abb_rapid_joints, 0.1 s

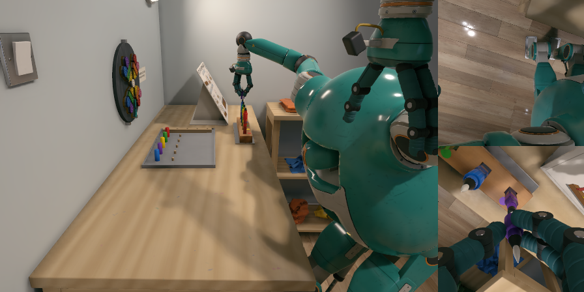R joints -51 67 92 83 -90 109 -158, 112 -731 165, -2 -4 -100, 51 -86 3, 6, tips 0 -13 145, 12 8 146, -12 13 147. L joints 170 105 -82 131 -35 116 -17, 242 285 310, 0 0 -100, 0 -100 0, 126, tips 0 75 145, 12 -74 147, -12 -74 147. Torso joints 361. Base. Camera 580 645 441, -23 -91 -35, -97 25 0
T_ROB_R: MoveAbsJ [-50.6,67.0,91.9,82.9,-89.6,108.8,-158.4], vmax, fine, tool0;
T_ROB_R: g_MoveTo 6.1;
T_ROB_R: Set_thumb [0.0,-12.6,145.3];
T_ROB_R: Set_index [11.5,8.1,146.2];
T_ROB_R: Set_middle [-11.5,13.0,147.0];
T_ROB_L: MoveAbsJ [169.6,105.4,-81.7,130.5,-34.5,115.7,-17.1], vmax, fine, tool0;
T_ROB_L: g_MoveTo 126.1;
T_ROB_L: Set_thumb [0.0,75.1,145.4];
T_ROB_L: Set_index [11.5,-74.0,146.6];
T_ROB_L: Set_middle [-11.5,-74.0,146.6];
Set_torso [360.9];
Set_base [0.0,0.0,0.0];

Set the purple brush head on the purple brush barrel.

T_ROB_R: MoveAbsJ [-50.1,66.6,91.0,83.4,-89.7,108.2,-158.3], vmax, fine, tool0;
T_ROB_R: g_MoveTo 0.0;
T_ROB_R: Set_thumb [0.0,-4.4,142.1];
T_ROB_R: Set_index [11.5,5.8,145.1];
T_ROB_R: Set_middle [-11.5,1.1,142.1];
Set_base [-0.1,-0.1,0.0];
